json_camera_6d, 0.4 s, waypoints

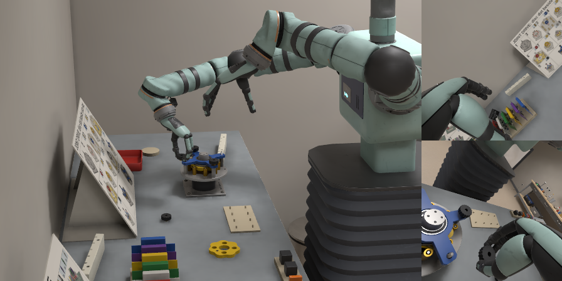R -83 43 2014, 0 94 34, 74 23 -63, 21, tips 13 22 104, 18 56 106, 3 56 105. L 42 -68 1532, -1 94 34, 99 -3 11, 81, tips 13 10 103, 18 -89 104, 3 -90 105. Base. Camera 859, 0 -94 -34
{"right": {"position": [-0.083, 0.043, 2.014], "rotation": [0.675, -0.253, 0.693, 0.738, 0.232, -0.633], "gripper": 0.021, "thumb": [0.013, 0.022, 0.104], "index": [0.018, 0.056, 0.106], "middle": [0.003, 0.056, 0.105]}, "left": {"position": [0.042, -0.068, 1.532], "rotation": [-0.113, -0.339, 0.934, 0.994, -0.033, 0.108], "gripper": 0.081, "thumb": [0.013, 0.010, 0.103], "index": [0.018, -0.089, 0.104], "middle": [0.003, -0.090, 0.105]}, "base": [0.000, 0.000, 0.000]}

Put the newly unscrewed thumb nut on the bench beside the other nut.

{"right": {"position": [-0.087, 0.074, 2.003], "rotation": [0.996, -0.026, 0.081, 0.085, 0.335, -0.938], "gripper": 0.005, "thumb": [0.014, 0.033, 0.102], "index": [0.017, 0.047, 0.103], "middle": [0.004, 0.053, 0.104]}, "left": {"position": [0.042, -0.067, 1.532], "rotation": [-0.112, -0.337, 0.935, 0.994, -0.036, 0.106], "gripper": 0.081, "thumb": [0.013, 0.010, 0.103], "index": [0.018, -0.089, 0.104], "middle": [0.003, -0.090, 0.105]}, "base": [0.001, 0.001, -0.001]}
